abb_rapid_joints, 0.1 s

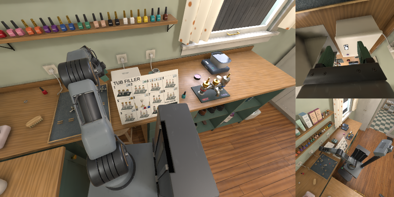R joints 72 46 68 -22 69 -77, 173 -560 192, -34 -8 -94, 23 -97 0, 65. Torso joints 579. Base. Head -95 52. Camera -66 91 739, -5 -61 -79, -100 9 0
MoveAbsJ [72.1,46.3,67.8,-21.7,69.2,-77.3], vmax, fine, tool0;
g_MoveTo 64.7;
Set_torso [578.6];
Set_base [0.0,0.0,0.0];
Set_head [-94.9,51.9];

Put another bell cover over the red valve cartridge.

MoveAbsJ [66.6,51.5,64.3,-21.2,69.2,-71.7], vmax, fine, tool0;
Set_base [0.1,0.0,0.0];
Set_head [-94.8,52.0];
